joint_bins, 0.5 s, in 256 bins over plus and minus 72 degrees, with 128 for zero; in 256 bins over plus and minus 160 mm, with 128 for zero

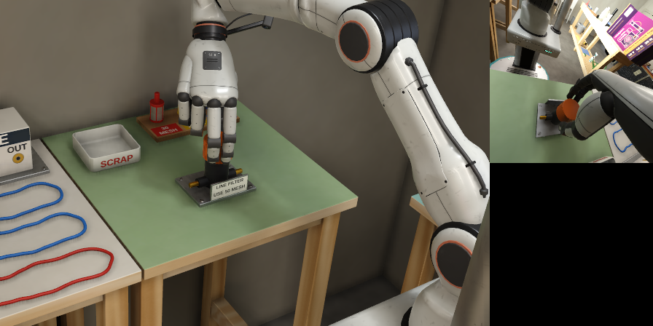R joints -7 41 63 -30 136 166, 596 121 102, -2 -1 -100, -87 49 1, 65, tips 22 23 177, 34 110 178, 8 109 178, -14 57 94, -30 56 84. Torso joints 454. Camera -465 824 873, 68 -49 -54, -54 -84 8

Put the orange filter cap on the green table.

128 128 128 128 128 128 118 128 130 128 128 126 128 128 126 128 128 128 128 128 128 128 128
